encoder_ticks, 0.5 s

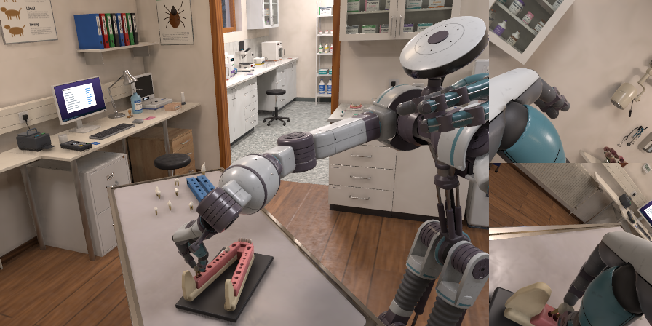R joints 97 -12 -85 38 43 -108 91, 852 111 104, -15 -19 -97, 61 -79 6, 2, tips 21 42 153, 24 73 155, 9 55 79. L joints 47 57 32 123 45 -85 90, 548 583 599, 91 -35 -22, -38 -91 -17, 119, tips 21 14 152, 30 -130 154, 6 -130 154. Torso joints 545. Base. Camera 939 1097 740, -22 -92 -33, -97 25 -5
3148,1913,1084,2475,2533,819,3083,2,21,42,153,24,73,155,9,55,79,2577,2700,2410,3445,2558,1078,3069,119,21,14,152,30,-130,154,6,-130,154,545,0,0,2048

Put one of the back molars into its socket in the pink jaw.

3134,1910,1081,2468,2526,831,3088,0,24,54,150,25,61,152,9,56,78,2577,2700,2410,3445,2558,1078,3069,119,21,13,152,30,-130,154,6,-130,154,545,0,0,2048
